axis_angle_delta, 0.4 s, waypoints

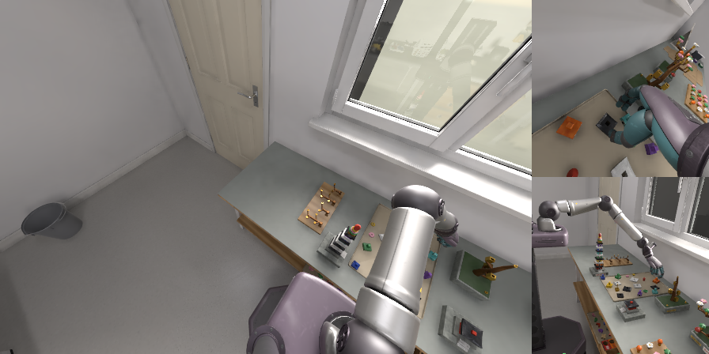R 695 -249 107, 16 6 -99, 35 -94 -1, 47, tips 15 16 124, 24 78 125, 7 78 125, -10 40 66, -22 39 60. Base. Camera 2 197 933, 47 37 -80, 61 -79 0

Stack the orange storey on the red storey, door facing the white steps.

position: 6.1 6.5 -5.0; rotation: 0.13 -0.34 0.93 1.8; gripper: 4.6; thumb: 0.0 0.0 0.0; index: 0.0 0.1 0.0; middle: 0.0 0.0 0.0; ring: 0.0 0.0 0.0; little: 0.0 0.0 0.0
base: 0.0 0.0 0.0
